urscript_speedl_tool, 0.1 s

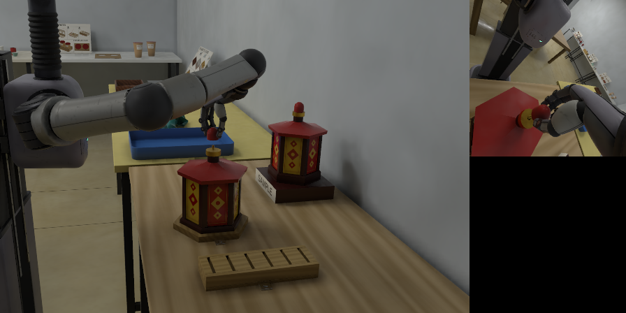R -43 309 1128, 0 100 0, -80 0 61, 22, tips 12 21 105, 18 57 106, 3 56 105, -10 50 102. Base. Camera 564, 1 31 95, 100 -4 0

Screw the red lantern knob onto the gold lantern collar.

speedl(in_tool([-0.004, -0.001, 0.006, -0.01, -0.02, -0.05]), a=5)
rq_move(232)
set_thumb([0.000, 0.000, 0.000])
set_index([0.000, 0.000, 0.000])
set_middle([0.000, 0.000, 0.000])
set_ring([0.000, 0.000, 0.000])
set_base([0.000, 0.000, 0.00])
